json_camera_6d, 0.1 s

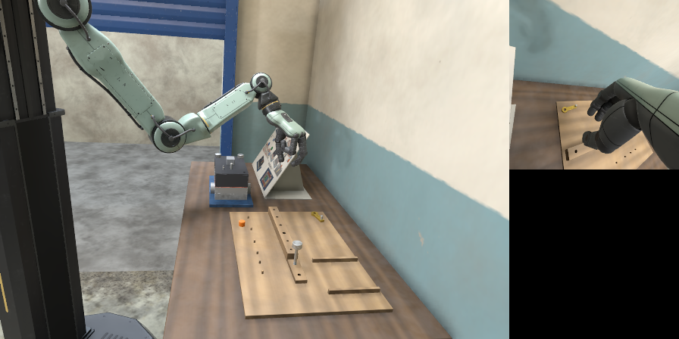R 115 -35 1162, -7 94 32, 83 23 -50, 32, tips 19 30 149, 31 82 150, 8 82 150, -13 49 80. Base. Camera 1343, 7 -94 -32
{"arm": {"position": [0.115, -0.035, 1.162], "rotation": [0.550, -0.232, 0.802, 0.832, 0.234, -0.503], "gripper": 0.032, "thumb": [0.019, 0.030, 0.149], "index": [0.031, 0.082, 0.150], "middle": [0.008, 0.082, 0.150], "ring": [-0.013, 0.049, 0.080]}, "base": [0.000, 0.000, 0.000]}

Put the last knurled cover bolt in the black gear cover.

{"arm": {"position": [0.129, -0.021, 1.105], "rotation": [0.499, -0.248, 0.830, 0.864, 0.215, -0.455], "gripper": 0.032, "thumb": [0.019, 0.030, 0.149], "index": [0.031, 0.082, 0.150], "middle": [0.008, 0.082, 0.150], "ring": [-0.013, 0.048, 0.079]}, "base": [0.000, 0.000, 0.000]}
